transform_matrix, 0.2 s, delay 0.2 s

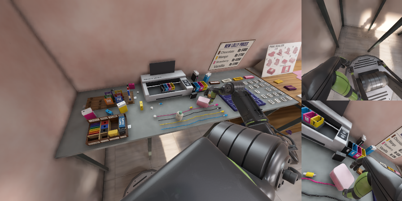R 286 -675 881, 2 0 -100, 83 -56 2, 65, tips 15 7 125, 24 87 126, 6 87 125, -10 40 66, -22 39 60. L 108 186 632, -40 -54 -74, -85 -8 52, 96, tips 15 12 123, 21 -106 124, 4 -106 125, -13 -107 122, -28 -104 102. Base. Head -33 48. Camera 84 -45 1419, 57 -36 -74, -54 -84 0
right matrix: 0.560 0.829 0.018 0.286 0.829 -0.560 0.000 -0.675 0.010 0.015 -1.000 0.881; gripper: 0.065; thumb: 0.015 0.007 0.125; index: 0.024 0.087 0.126; middle: 0.006 0.087 0.125; ring: -0.010 0.040 0.066; little: -0.022 0.039 0.060
left matrix: 0.341 -0.851 -0.400 0.108 -0.837 -0.080 -0.541 0.186 0.428 0.520 -0.739 0.632; gripper: 0.096; thumb: 0.015 0.012 0.123; index: 0.021 -0.106 0.124; middle: 0.004 -0.106 0.125; ring: -0.013 -0.107 0.122; little: -0.028 -0.104 0.102
base: 0.000 0.000 0.000
head: -0.572 0.834

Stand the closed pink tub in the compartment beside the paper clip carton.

right matrix: 0.782 0.623 0.020 0.296 0.624 -0.782 -0.003 -0.668 0.014 0.015 -1.000 0.874; gripper: 0.066; thumb: 0.015 0.006 0.125; little: -0.021 0.040 0.060
left matrix: 0.341 -0.850 -0.401 0.109 -0.837 -0.080 -0.542 0.186 0.429 0.520 -0.739 0.632
